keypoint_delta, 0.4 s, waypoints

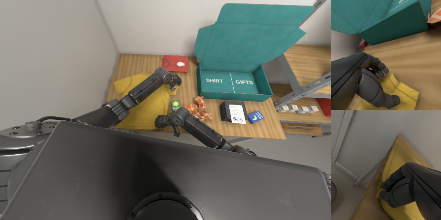R -27 653 179, 0 100 0, -99 0 12, 0, tips 12 37 102, 16 48 105, 3 47 105, -10 42 103, -23 43 92. L 69 624 450, 2 100 1, -75 2 -66, 50, tips 13 -8 105, 18 -71 105, 3 -71 105, -10 -71 103, -23 -73 92. Base. Camera 1467, 0 91 41, 100 0 0

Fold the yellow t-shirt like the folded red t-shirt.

R500501500500501500500501500t505524487i501482492m501492496r500500500l500500500 L502507496517500492482501510t500499500i500500500m500500500r500499500l500500500
